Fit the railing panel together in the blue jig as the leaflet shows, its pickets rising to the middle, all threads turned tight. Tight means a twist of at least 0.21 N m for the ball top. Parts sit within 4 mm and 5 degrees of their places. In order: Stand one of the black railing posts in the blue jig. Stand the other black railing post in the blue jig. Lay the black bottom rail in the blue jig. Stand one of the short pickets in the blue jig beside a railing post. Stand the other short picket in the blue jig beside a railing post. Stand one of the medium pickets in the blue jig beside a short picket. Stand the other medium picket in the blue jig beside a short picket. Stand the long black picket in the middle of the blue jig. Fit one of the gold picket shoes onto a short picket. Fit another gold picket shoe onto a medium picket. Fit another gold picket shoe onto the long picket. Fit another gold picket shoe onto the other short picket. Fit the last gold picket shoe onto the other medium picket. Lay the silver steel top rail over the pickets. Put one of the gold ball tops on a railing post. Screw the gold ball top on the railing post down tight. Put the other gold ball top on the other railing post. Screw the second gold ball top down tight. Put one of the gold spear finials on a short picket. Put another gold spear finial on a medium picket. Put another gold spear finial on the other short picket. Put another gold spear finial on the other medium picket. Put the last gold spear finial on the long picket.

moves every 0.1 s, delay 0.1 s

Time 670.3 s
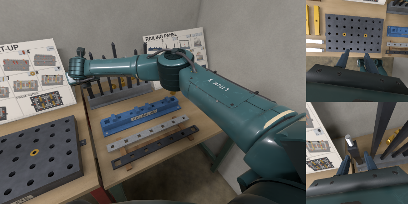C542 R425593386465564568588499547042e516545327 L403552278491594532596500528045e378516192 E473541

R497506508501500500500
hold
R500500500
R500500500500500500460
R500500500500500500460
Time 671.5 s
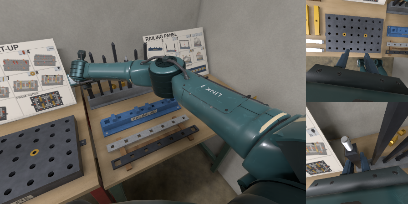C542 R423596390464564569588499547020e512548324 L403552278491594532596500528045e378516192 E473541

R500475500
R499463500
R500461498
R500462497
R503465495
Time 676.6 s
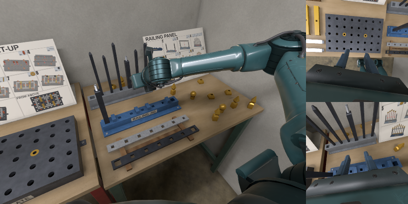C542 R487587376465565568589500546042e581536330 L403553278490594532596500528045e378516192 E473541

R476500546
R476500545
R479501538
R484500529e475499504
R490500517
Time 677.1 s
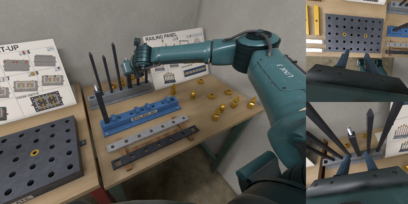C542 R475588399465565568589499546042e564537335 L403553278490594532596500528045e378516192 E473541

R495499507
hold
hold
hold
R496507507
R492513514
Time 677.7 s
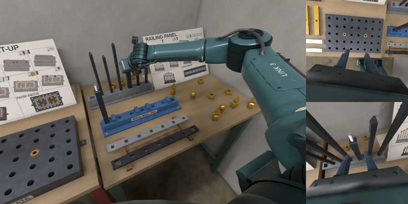C542 R473587402465564568589499546042e560536335 L403553278491594532596500528045e378516192 E473541

R490516516500499500500
R491515516
R493513515
R494511512
R496507507
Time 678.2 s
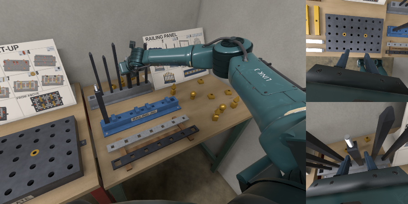C542 R469595410465564568588499547042e551541336 L403553278490594532596500528045e378516192 E473541

hold
hold
R501500499500500500460
R501500500500500500460
R500500500500500500461
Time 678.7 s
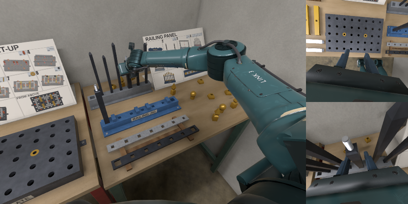C542 R468597412465564568588499547039e549542336 L403553278491594532596500528045e378516192 E473541

hold
hold
hold
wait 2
R500487500
R500473500
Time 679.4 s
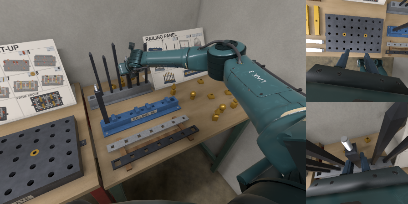C542 R468597412465564568588499547020e549542336 L403553278491594532596500528045e378516192 E473541

R500460501
R500458498e504478499
R501459497
R504464493
R514476480
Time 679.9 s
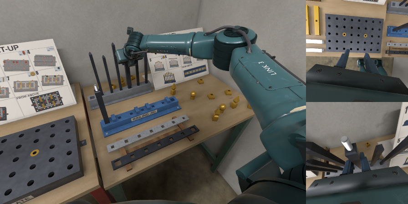C542 R468580411465565568588499547020e551534335 L403553278491594532596500528045e378516192 E473541

R525489469
R539498470
R547503476
R552506482e553503485
R553506485e550504482
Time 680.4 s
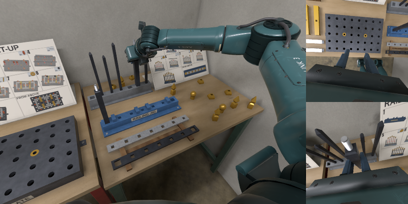C542 R483575399465564568588499547020e572531332 L403553278491594532596500528045e378516192 E473541

R553506486e549506478
R553506487501501501500e547509475
R553506487e546510471
R549505488e541509470
R540505490
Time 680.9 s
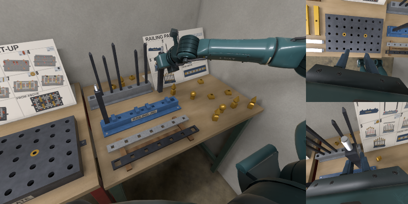C542 R511578391465564568589500546020e598534320 L403553278491594532596500528045e378516192 E473541

R528502493
R514501496
hold
hold
hold
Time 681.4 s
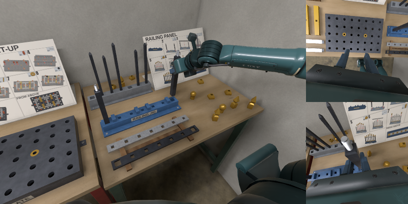C542 R524580388465564568589500546020e608537312 L403553278491594532596500528045e378516192 E473541

R501508500500500499500
R501518500
R501519500
R500513500500499500500
R500512499
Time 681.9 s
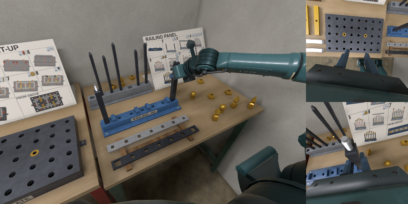C542 R524587389465564568589499546020e607539312 L403553278491594532596500528045e378516192 E473541

R500514499
R501518500
R500517500
R500510499
hold
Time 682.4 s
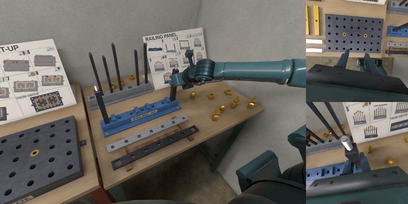C542 R524596389464565568588500547020e606541313 L403553278491594532596500528045e378516192 E473541

R501499499
hold
R500500500500500500513
R500500500
hold
hold
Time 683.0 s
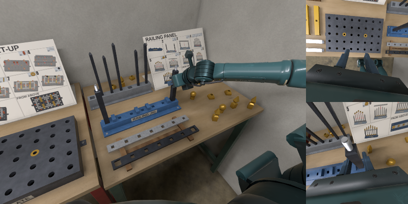C542 R524596389464564568588500547033e606541314 L403553278491594532596500528045e378516192 E473541

R502500498
R505492490
R508484481500500499521
R508482474499498497500
R506486469498494494500
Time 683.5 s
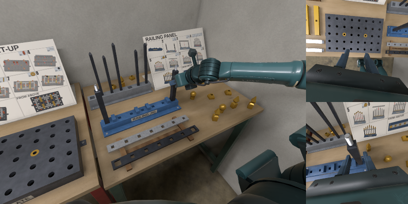C542 R527592383465565568588499547042e609541310 L403553278491594532596500528045e378516192 E473541

R498498468497488488500
R490511467495482482500
R486518468494478479500e491493511 Le500500499
R486519468494478478500
R486518468495478478500
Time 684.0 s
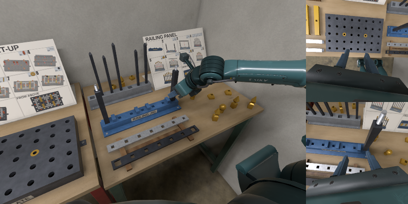C542 R524594366468579553568480571054e611539308 L403553278491594532596500528045e378516192 E473541

R487519467494478479500
R487518467493477481500
R487518467493476482500
R486518467492475485500e477492518
R486518467490474487500
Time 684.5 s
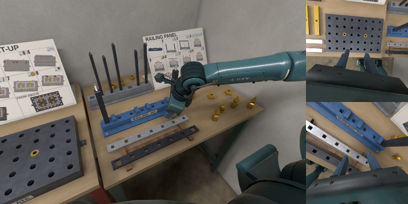C542 R517604348482593532522472593054e601536318 L403553278490594532596500528045e378516192 E473541

R486517467489473488500
R487517467489473489500
R488516468490474489500
R489515470491476490500
R491512476492481491500e472497513
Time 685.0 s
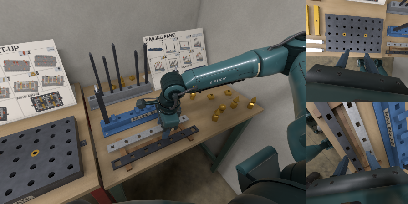C542 R511613331494600508470491595054e587534327 L403553278490594532596500528045e378516192 E473541

R494508484494486494500
R497504492497493497500
hold
hold
hold
hold
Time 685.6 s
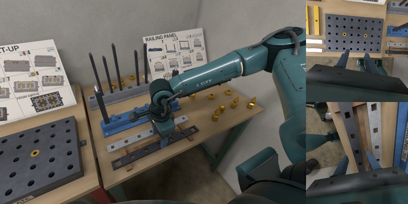C542 R509616325501600500454500589054e578534331 L403553278491594532596500528045e378516192 E473541

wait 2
R500512500
R501524500500499500500
R501527500
R501522500
R500513500
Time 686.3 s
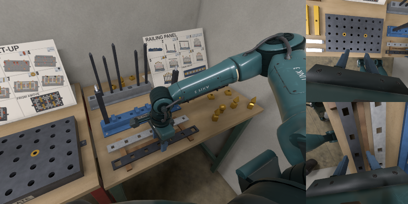C542 R509624325501600500454500589054e577538332 L403553278491594532596500528045e378516192 E473541

R500505500
hold
hold
R500499500500500500460
R500499500500500500460
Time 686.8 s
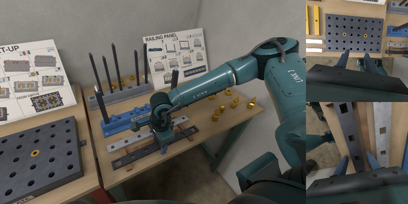C542 R509628325501600500454500589054e576540332 L403553278491594532596500528045e378516192 E473541

R500500500500500501460
R500500500500500500460
R500500500500500500464
hold
hold
hold
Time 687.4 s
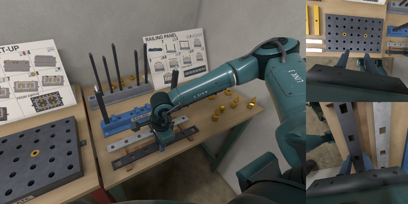C542 R509627325500600500454500589032e576540332 L403553278491594532596500528045e378516192 E473541

R500487500
R500475501
R496466507e504482497
R493464514e500481498
R487465526e495484500
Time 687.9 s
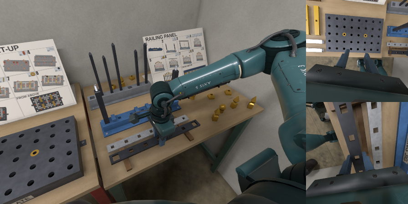C542 R508617327500600500454500589032e578535331 L403553278490594532596500528045e378516192 E473541

R483468535e489487502
R483467537e485489503
R485462535e486487502
R489456526e491483499
R493451518e495481497
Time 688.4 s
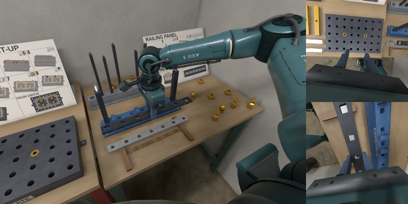C542 R500599344501600500454501589032e573528332 L403553278490594532596500528045e378516192 E473541

R497447510e499479495
R499446507
R497449512
R491456521
R485472532
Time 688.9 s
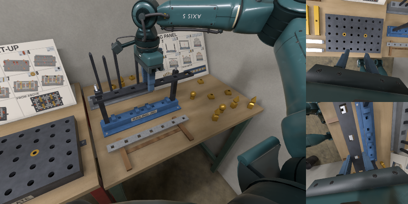C542 R498572352501600500454500589032e570518330 L403553278490594532596500528045e378516192 E473541

R482488538
R484500533
R488503524
R494502512
R498500504
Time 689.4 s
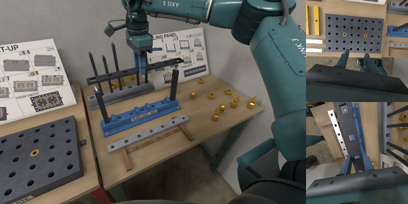C542 R490569367501600500454500589032e557517332 L403553278490594532596500528045e378516192 E473541

hold
hold
R500508500
R500518500501500500500
R501520500e501505502
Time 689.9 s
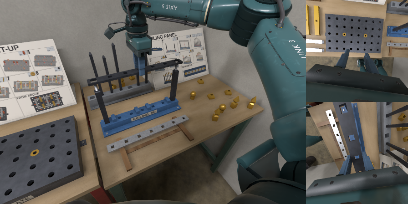C542 R490572368501600501454500589032e556518332 L403553278491594532596500528045e378516192 E473541

R501516500e502504501
R500513500e501504501
R500512500
R500515500
R500520500
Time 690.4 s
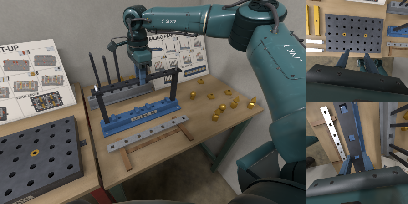C542 R490581368501600501454499589032e557522333 L403553278491594532596500528045e378516192 E473541

R500525500
R500526500
R500528499
R500527499
R500527500
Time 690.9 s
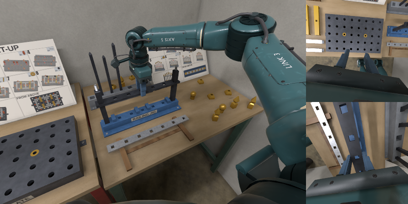C542 R490596368501600501454499589032e557528334 L403553278491594532596500528045e378516192 E473541

R500527500
R500527500
R500527500
R500524500
R500519500e495507501
